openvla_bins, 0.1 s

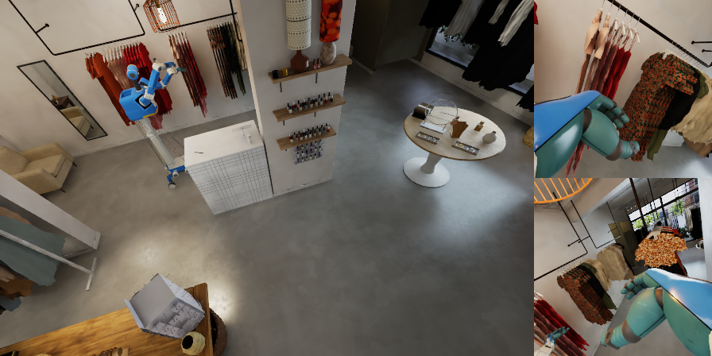R -1080 -1250 2467, -25 -35 90, 93 -33 13, 74, tips 15 2 124, 21 92 126, 4 91 126. L -1175 -1537 3181, 90 -5 44, 35 68 -64, 37, tips 15 -21 124, 22 -73 126, 4 -73 125. Base. Camera 2783, -13 -64 -75

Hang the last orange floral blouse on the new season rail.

128 128 128 128 128 128 198 128 128 128 128 128 128 128 128 128 128 128 128 128 128 128 99 128 128 128 128 128 128 128 128 128 130 128 128
